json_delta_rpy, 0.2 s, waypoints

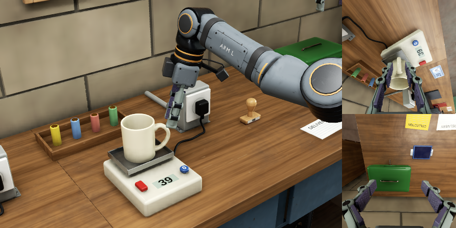R 641 -216 1141, 0 0 -100, 0 100 0, 106. L 503 532 1043, 13 22 -97, -86 51 0, 32. Camera -239 1040 1538, 73 -49 -48, -57 -82 -2

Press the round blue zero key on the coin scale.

{"right": {"position": {"x": 0.2, "y": 0.2, "z": 0.1}, "rotation": {"roll": 0.0, "pitch": -0.1, "yaw": 0.0}}, "left": {"position": {"x": -3.7, "y": -6.4, "z": 10.5}, "rotation": {"roll": -0.2, "pitch": 0.1, "yaw": 0.0}}}
